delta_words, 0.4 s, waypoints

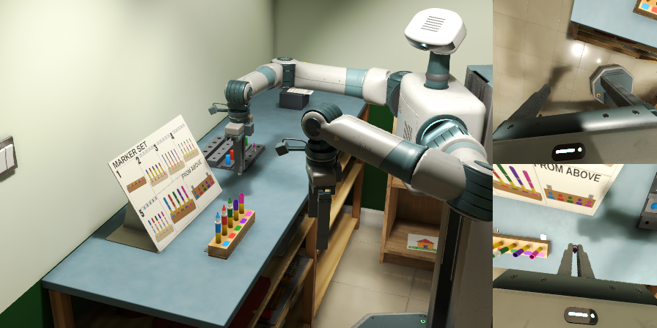R -25 902 1879, 1 100 1, 36 -1 93, 11. L 159 755 1254, 0 100 0, -4 0 100, 128. Base. Camera 1836, 0 43 90, 100 0 0

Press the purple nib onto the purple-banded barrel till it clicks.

R left 8 up 18 near 114 tipaway 0 close 11 L right 0
